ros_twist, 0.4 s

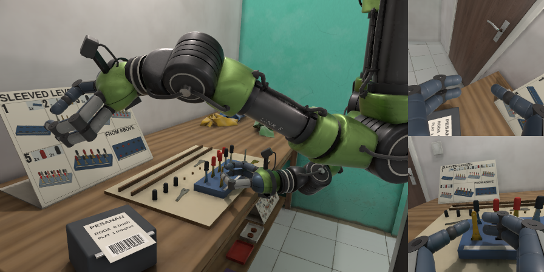R 386 88 68, 100 7 -2, 7 -100 0, 19, tips 0 -18 129, 12 18 130, -12 17 131. L 509 474 261, 65 57 -50, 75 -58 32, 47, tips 0 33 132, 12 -31 132, -12 -31 132. Base. Camera 109 739 364, 44 -86 -27, -88 -47 4

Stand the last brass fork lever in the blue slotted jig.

right_twist: {linear: {x: 0.000, y: 0.000, z: 0.000}, angular: {x: 0.00, y: 0.00, z: 0.00}}
right_gripper: {position: 0.018}
right_thumb: {thumb_x: 0.000, thumb_y: 0.000, thumb_z: 0.003}
right_index: {index_x: 0.000, index_y: 0.000, index_z: 0.000}
right_middle: {middle_x: 0.000, middle_y: 0.000, middle_z: 0.000}
left_twist: {linear: {x: 0.000, y: 0.000, z: 0.000}, angular: {x: 0.00, y: 0.00, z: 0.00}}
left_gripper: {position: 0.031}
left_thumb: {thumb_x: 0.000, thumb_y: -0.017, thumb_z: -0.004}
left_index: {index_x: 0.000, index_y: 0.014, index_z: -0.003}
left_middle: {middle_x: 0.000, middle_y: 0.014, middle_z: -0.003}
cmd_vel: {linear: {x: 0.000, y: 0.000}, angular: {z: 0.000}}
